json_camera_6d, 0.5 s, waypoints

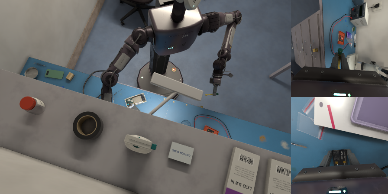R -276 250 1432, 0 28 96, 24 93 -27, 50. L 495 -22 1353, -4 95 32, -26 30 -92, 8. Base. Camera 1459, 0 -28 -96
{"right": {"position": [-0.276, 0.250, 1.432], "rotation": [0.971, -0.229, 0.070, 0.239, 0.931, -0.275], "gripper": 0.050}, "left": {"position": [0.495, -0.022, 1.353], "rotation": [0.965, 0.123, -0.233, -0.260, 0.296, -0.919], "gripper": 0.008}, "base": [0.000, 0.000, 0.000]}

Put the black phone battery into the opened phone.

{"right": {"position": [-0.258, 0.226, 1.374], "rotation": [0.971, -0.230, 0.066, 0.239, 0.926, -0.293], "gripper": 0.048}, "left": {"position": [0.495, -0.022, 1.353], "rotation": [0.965, 0.124, -0.231, -0.258, 0.295, -0.920], "gripper": 0.000}, "base": [0.000, 0.000, 0.000]}
